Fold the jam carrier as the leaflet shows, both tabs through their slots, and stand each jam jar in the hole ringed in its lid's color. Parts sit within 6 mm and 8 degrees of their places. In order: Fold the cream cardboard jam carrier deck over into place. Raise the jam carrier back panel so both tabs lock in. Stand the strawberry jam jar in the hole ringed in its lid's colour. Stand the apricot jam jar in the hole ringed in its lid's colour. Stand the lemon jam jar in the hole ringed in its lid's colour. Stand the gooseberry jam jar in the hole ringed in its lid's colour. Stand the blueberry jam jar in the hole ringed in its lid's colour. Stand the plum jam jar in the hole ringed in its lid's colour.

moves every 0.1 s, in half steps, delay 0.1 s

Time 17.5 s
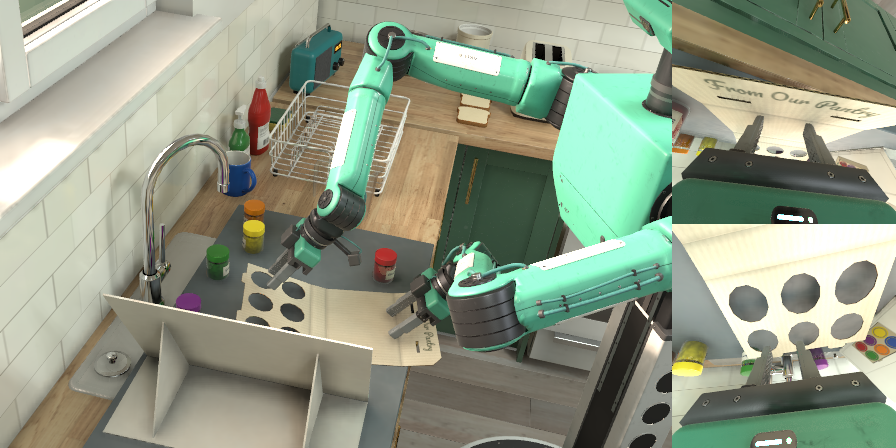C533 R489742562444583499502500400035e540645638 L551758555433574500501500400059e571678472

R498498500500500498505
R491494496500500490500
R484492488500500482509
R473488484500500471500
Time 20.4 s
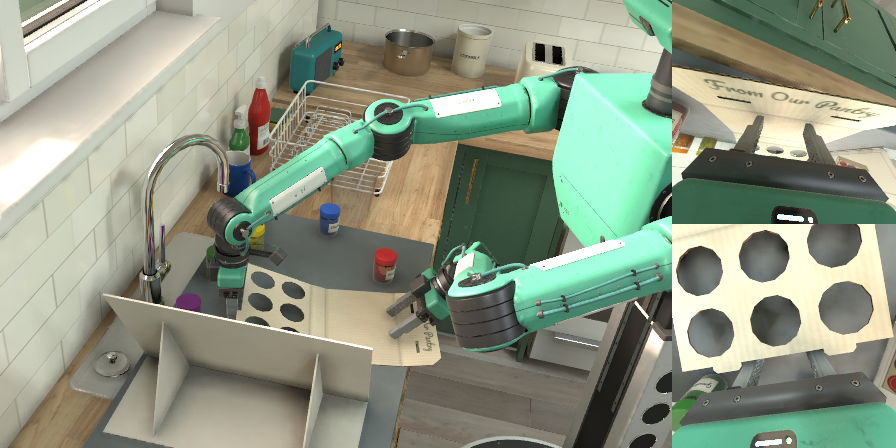C533 R473757553507600500501500400060e542673605 L551758555433574500501500400059e571678472

R531438501499500484500
R538434502500500482500
R545436502500500482503
R549436500500500480503
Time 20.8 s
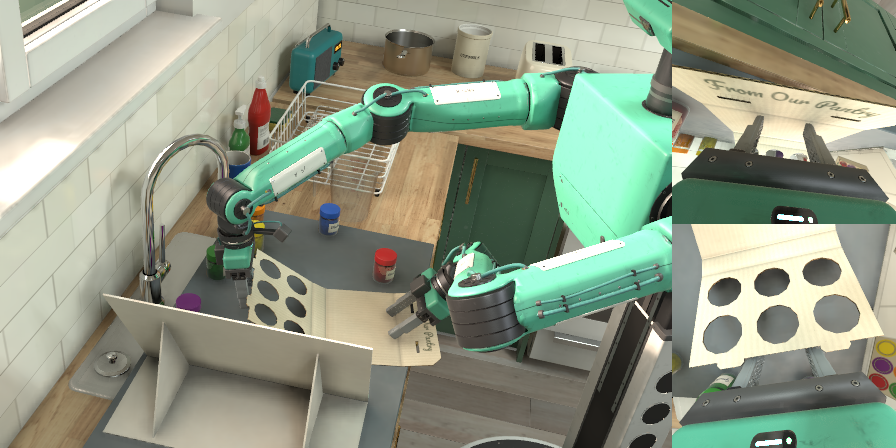C533 R479744553519598500501500400062e540666609 L551758555433574500501500400059e571678472

R555438500501500478500
R563438501501500476500
R567444500499500475500e496472520
R569454501499500475500e499478524
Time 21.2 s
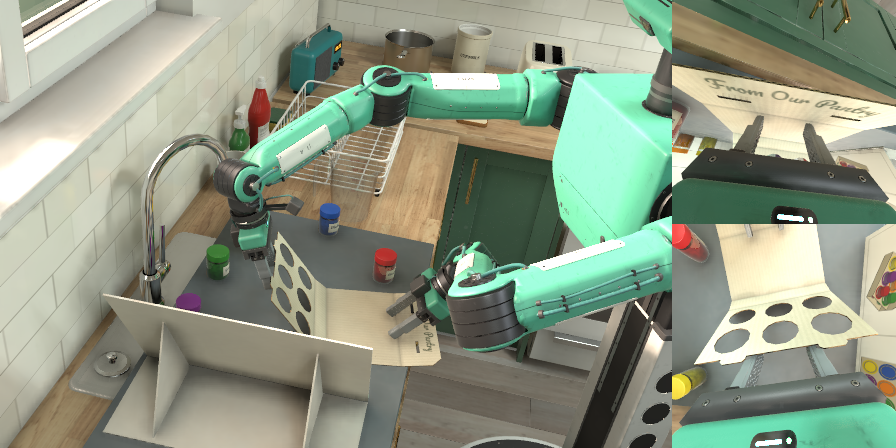C533 R491731553534594500501500400063e539659616 L551758555433574500501500400059e571678472

R571462505501498476512
R569474511501498476500
R564478514499500477521
R562486516500500480500
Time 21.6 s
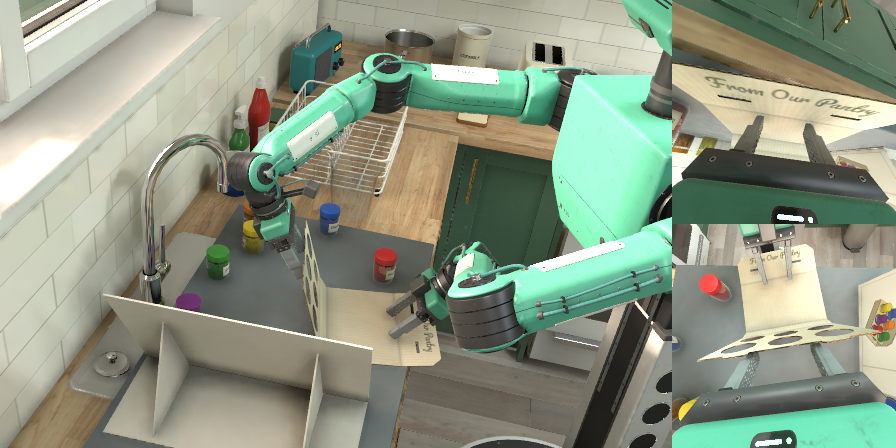C533 R505724555549587501501500400085e539655623 L551758555433574500501500400059e571679472

R561494513498502481507
R558500508491506486500
R554508508484512490503
R550510505479516491500
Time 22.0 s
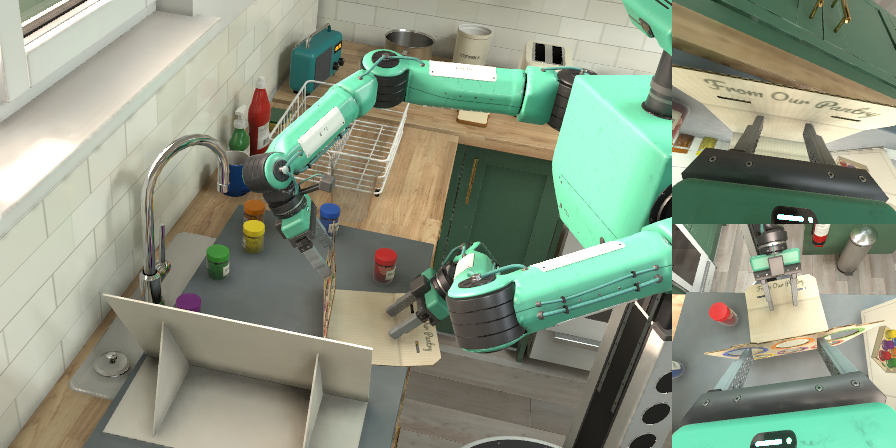C533 R518723557559581495498496400098e539657632 L551758555433574500501500400059e571679472

R549514500479516493500
R546514498480514498500e512518556
R540516496482512500500
R531514497486512499500
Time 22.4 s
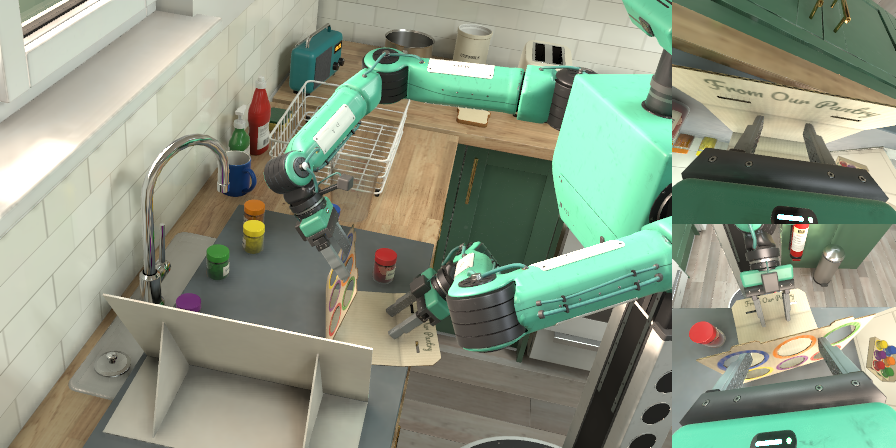C533 R527726558560577477486481403098e542661647 L551758555433574500501500400059e571678472

R525518497490508500500
R517522498495504503500
R513526497497502505497
R513530497498500508500
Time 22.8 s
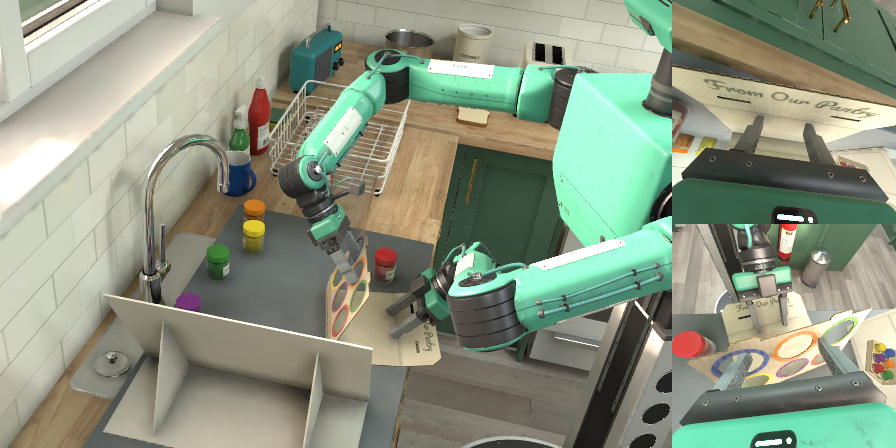C533 R532731557557576469482474405096e544664654 L551758555433574500501500400059e571678472

R515530497500500510500
R515528497499502514500
R515530497496502518500
R515532495493502521500
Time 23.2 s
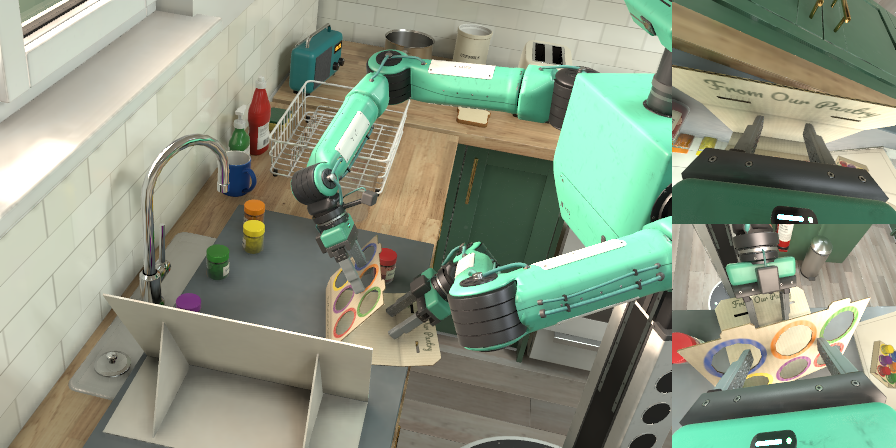C533 R536736557551580467483472406095e545666656 L551758555433574500501500400059e571678472

R517534496493502521500e508502520
R519536496493502521497e508500520
R519538496491502521497e508506518 L501514496501500496500
R515536495491502521500
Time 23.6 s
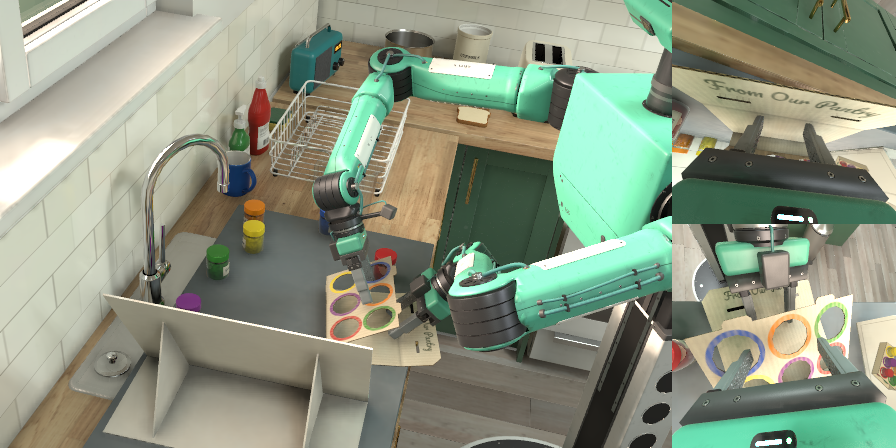C533 R540743557538585464486467407093e546666660 L551758554433574500501500400059e571678472

R512532492492502519500
R510530494493502515500
R508526493493502513500
R505522495494502511500
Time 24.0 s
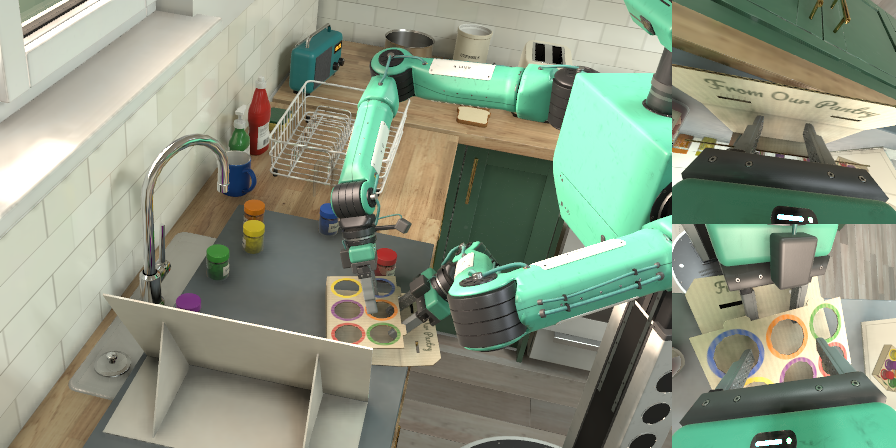C533 R542750556527587458489460409092e548667663 L551758554433575500501500400059e571678472

R502518498
R500516500497500503500
R500514500499500504500
R500512500
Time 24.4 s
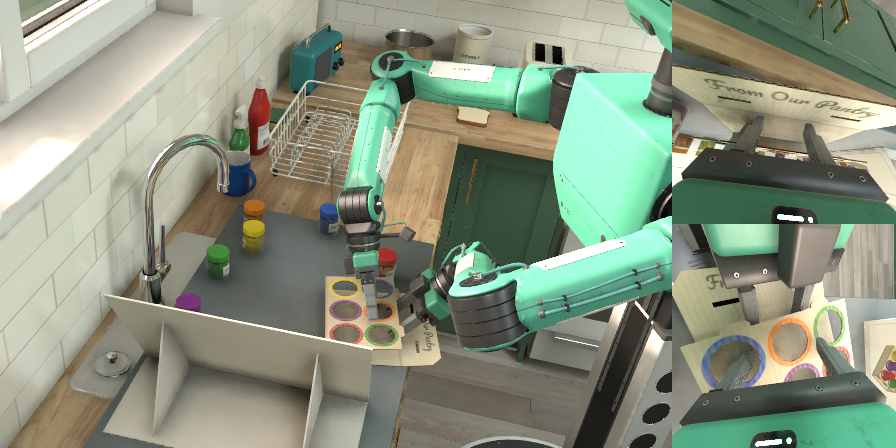C533 R542754556522587456490457410091e549669664 L551758554433575500501500400059e571678472

R500510500500500500503 L507504497500500498503
R500510500500500498503 L519486498499500496503
R500512500502498498500 L538468502500500490513e496480499
R502512500505498497500 L561454513500500480500e493474503
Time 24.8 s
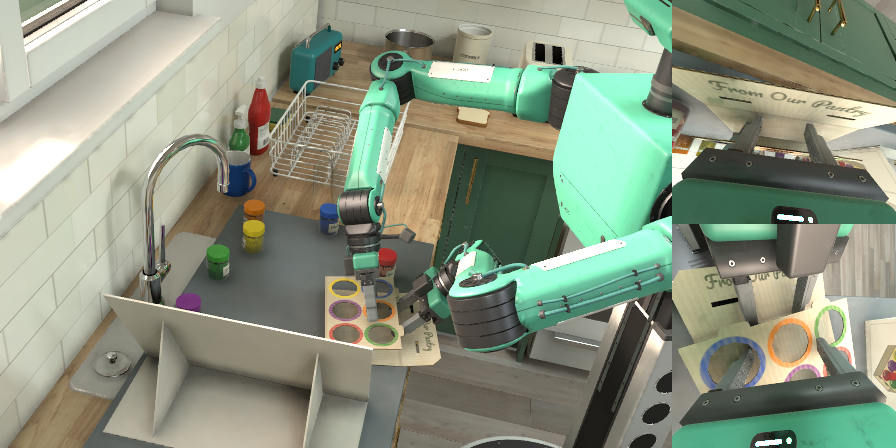C533 R542754556523587457489458410093e548669664 L553756554435576499501500400072e571678472

R502512500505496495500 L578462517500500471511e495484503
R502512500508496493500 L591478514499500465500e498496500
R502512500 L586494508501500467505e502506502
R502510500502498498500 L575504504500500471500e502512498
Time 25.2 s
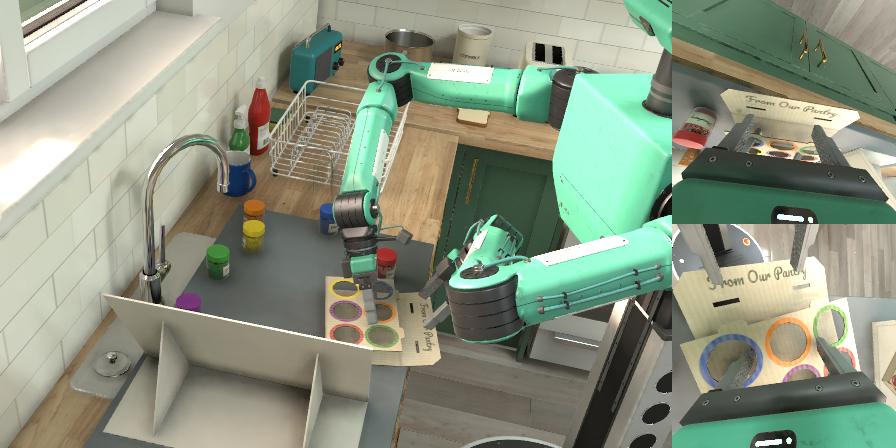C533 R542755555527589462490464407093e547669661 L570750557452588500501500400090e570675472

L551506501500500482500
L524504501500500492500
hold
L500500500
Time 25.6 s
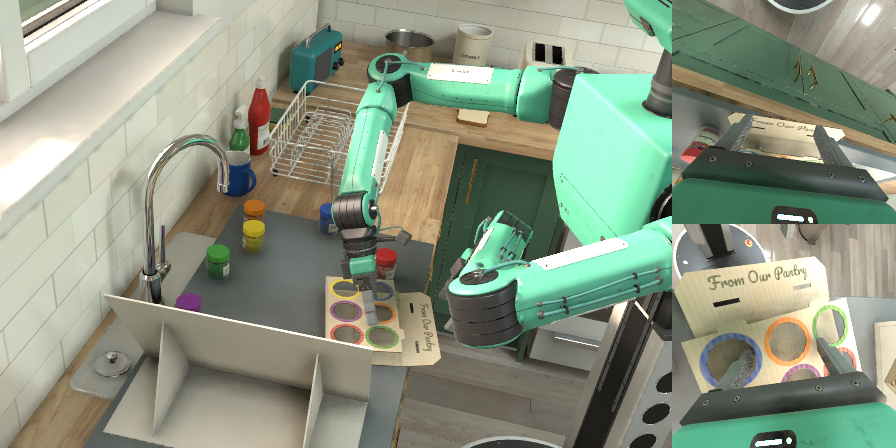C533 R542755555527589463490465407093e547669660 L579751557462593500500500400090e570677473

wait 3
L500502502
hold
L500500500
hold
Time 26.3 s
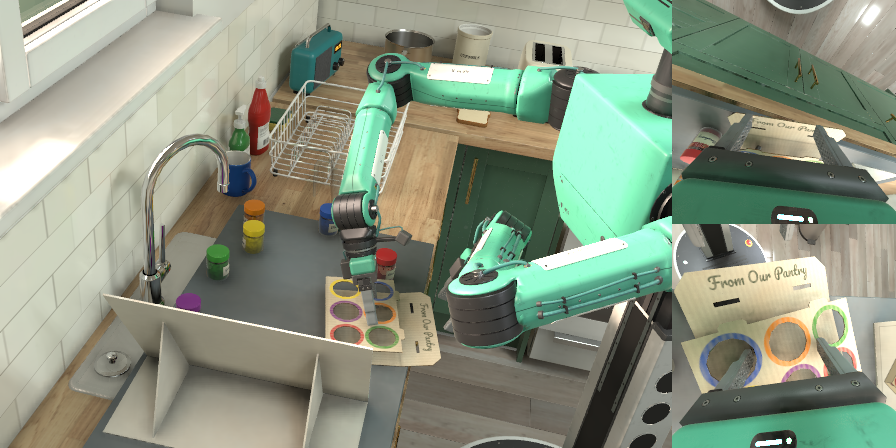C533 R542755555527589463490465407093e547669660 L578751558462593500501500400090e570677473

hold
R502510500499500504500 L500516500501500488500
R504510501500500508500 L500534500501500476500
R504510501502498511500 L498542498500500471500
R504508501502498511500 L498538498500500473500
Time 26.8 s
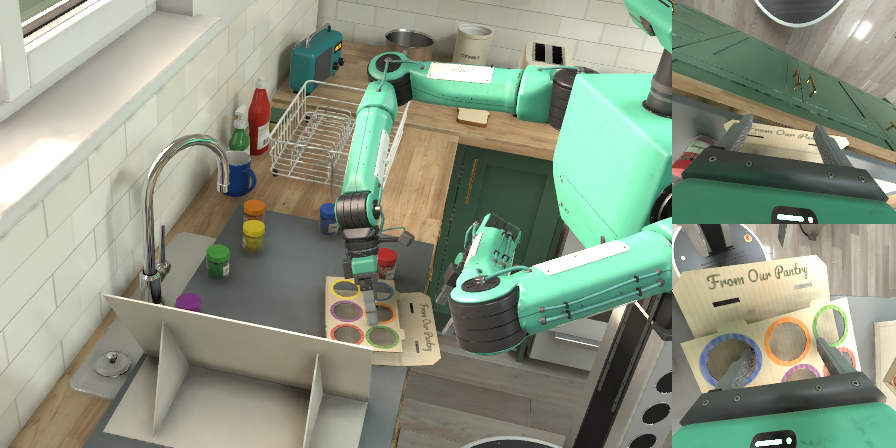C533 R543755555524590464491465407093e546669660 L578756558473596500501500400090e571679471

L492524498501500484500e504504491
L486506499501500494500
L488496499
L492492500
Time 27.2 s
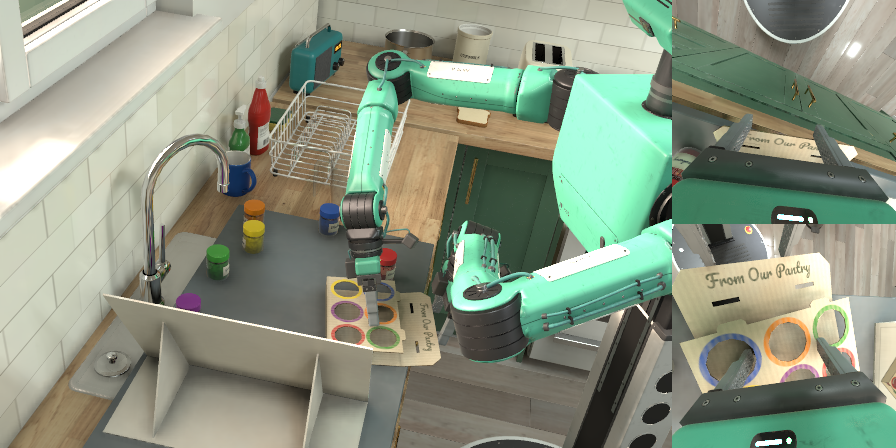C533 R543755555521591465493465406094e546667659 L576760557483599500501500400090e572680469

L492486500499500504500
L490482500499498506500
L488478499500498508500
L486476499500500510500
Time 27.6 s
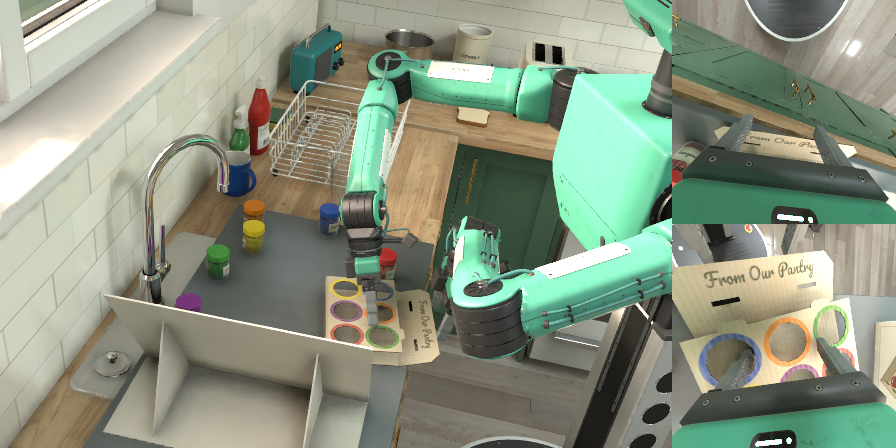C533 R542755555520591465493465406094e546667659 L575757557481598500501500400090e572679469

L480472498499500512500
L476468499499498514500
L471468500501498516500
L467472499500498518500
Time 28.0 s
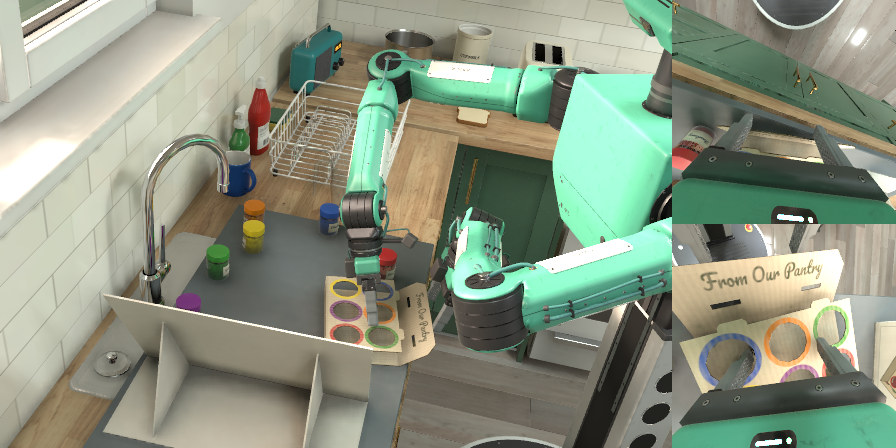C533 R542755555520591465493465406094e546667659 L572751557474596500500500400090e571675469

L464476498499498524500e493474505
L462478498499500533500e494480511
L466484499499500534500e495492511
L469488499499498534500e495500513
